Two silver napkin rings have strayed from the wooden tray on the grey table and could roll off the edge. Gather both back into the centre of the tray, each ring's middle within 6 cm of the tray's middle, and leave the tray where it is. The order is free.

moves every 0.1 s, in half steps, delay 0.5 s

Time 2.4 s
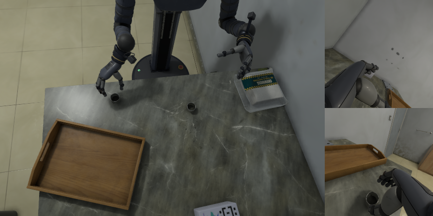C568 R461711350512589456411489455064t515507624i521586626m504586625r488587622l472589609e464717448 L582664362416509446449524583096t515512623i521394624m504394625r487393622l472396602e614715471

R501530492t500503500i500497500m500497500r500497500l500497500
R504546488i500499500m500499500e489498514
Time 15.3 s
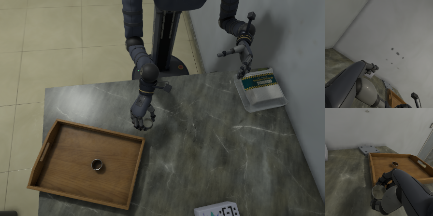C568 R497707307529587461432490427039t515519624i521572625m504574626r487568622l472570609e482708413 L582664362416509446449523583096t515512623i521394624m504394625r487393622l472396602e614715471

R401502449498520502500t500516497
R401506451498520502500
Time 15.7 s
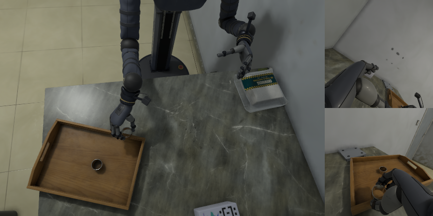C568 R472707295522587456420490440038t516520624i521572625m504574626r487568622l472570609e476703406 L581664362416509446449524583096t515512623i521394624m504394625r487393622l472396602e614715471

R410534457500510500500e492464464
R435546467500506500500e503472472
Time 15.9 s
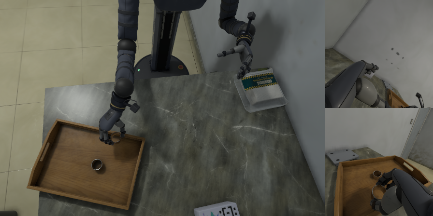C568 R464707291519587454417490445038t516520624i521572625m504574626r487567622l472570609e473700402 L581664362416509446449524583096t515512623i521394624m504394625r487393622l472396602e614715471

R459550479e505482483
R481542491
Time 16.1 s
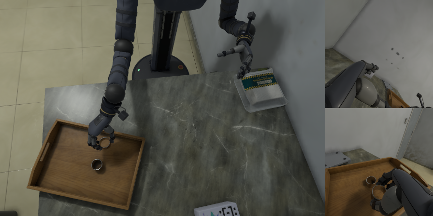C568 R453709285516587453413490451038t515520624i521572625m504574626r487567622l472570609e470696397 L581663362416509446449524583096t515512623i521394624m504394625r487393622l472396602e614715471

R494530499
R500514500
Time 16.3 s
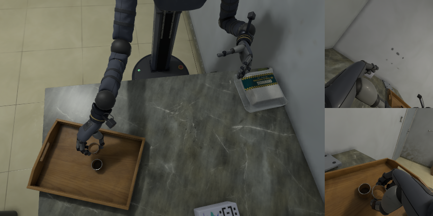C568 R441713280515587452411490455038t515520624i521572625m504574626r487567622l472570609e469692393 L581664362416509446449524583096t515512623i521394624m504394625r487393622l472396602e614715471

hold
hold
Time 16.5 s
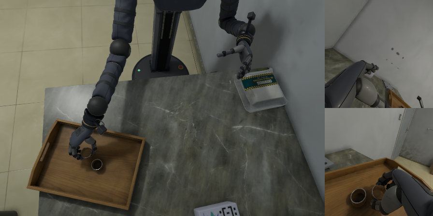C568 R438717278514586452411490456038t515520624i521572625m504574626r487567622l472570609e469690391 L581663361416509446449524583096t515512623i521394624m504394625r487393622l472396602e614715471

Rt500512498i500495499m500495499
R500498500t500504500i500498500m500498500
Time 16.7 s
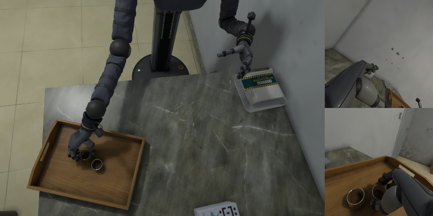C568 R437721278514586452411490455038t515520624i521572625m504574626r487567622l472570609e469690391 L581664362416509446449524583096t515512623i521394624m504394625r487393622l472396602e614715471

Rt500499500i500501500m500501500r500501500l500501500
R500498500t500498500i500502500m500502500r500503500l500503500
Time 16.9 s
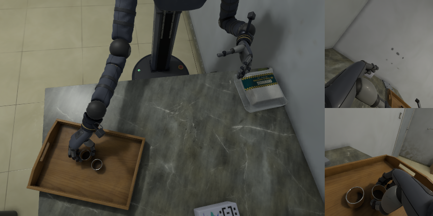C568 R438721277514586452411490456038t515520624i521572625m504574626r487567622l472570609e469690391 L581663362416509446449524583096t515512623i521394624m504394625r487393622l472396602e614715471

R500496500t500497500i500503500m500503500r500504500l500504500
R500492500t500501500i499500500m500500499r500501500l500501500
R499484504t500496500i500505500m500504500r500507500l500507500
R498474510t500488500i500513500m500512500r500514501l500518500
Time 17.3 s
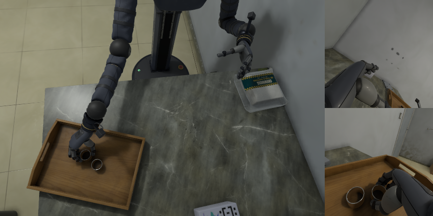C568 R438721277514587452411490456041t515518625i521573625m504575626r487567622l472570609e469690391 L581664362416509446449524583096t515512623i521394624m504394625r487393622l472396602e614715471

R497456520t500481500i500521500m500519500r500522500l500522497
R495440530i500516500r500519499
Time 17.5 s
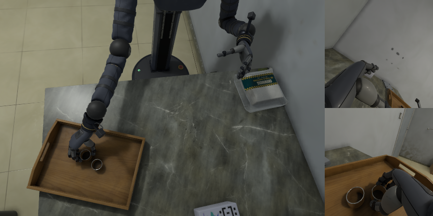C568 R438721277514586452411490456044t515517625i521574625m504576626r487570622l472572609e469690391 L581664362416509446449524583096t515512623i521394624m504394625r487393622l472396602e614715471

R494430546r500512499l501506497
R494430560
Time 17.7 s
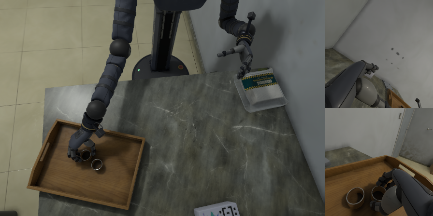C568 R437719278514586452411490456045t515516625i521575625m504577625r487572622l472574609e469690391 L581664362416509446449524583096t515512623i521394624m504394625r487393622l472396602e614715471

R495440566m500501500
R494454562
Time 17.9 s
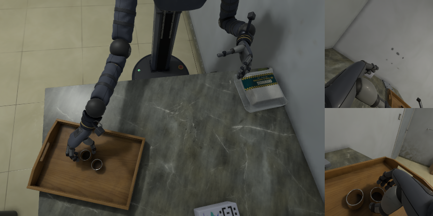C568 R437715279514586452411490456068t515505625i521588626m504588626r487585623l472591609e469691392 L581664361416509446449524583096t515512623i521394624m504394625r487393622l472396602e614715471

R496470548
R497484532e506512511
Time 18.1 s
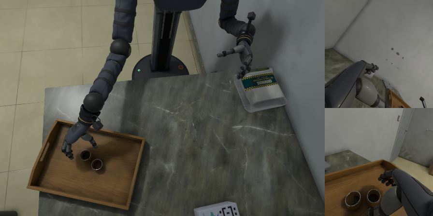C568 R436706286514586451411489456083t515498625i521596625m504596625r487596622l473594608e469693394 L581664361416509446449524583096t515512623i521394624m504394625r487393622l472396602e614715471

R499494516e508506503
Re504502501
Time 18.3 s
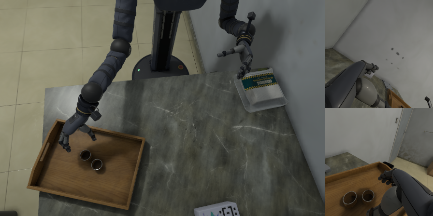C568 R436701291514586451411489456084t515497625i521596625m504596625r487597622l473594607e468696398 L581664362416509446449524583096t515512623i521394624m504394625r487393622l472396602e614715471

hold
hold
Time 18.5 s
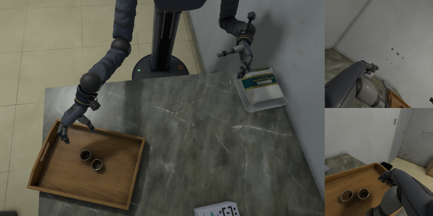C568 R435697298514586451411489456084t515497625i521596625m504596625r487597622l473594607e468698400 L581663362416509446449524583096t515512623i521394624m504394625r487393622l472396602e614715471

hold
hold
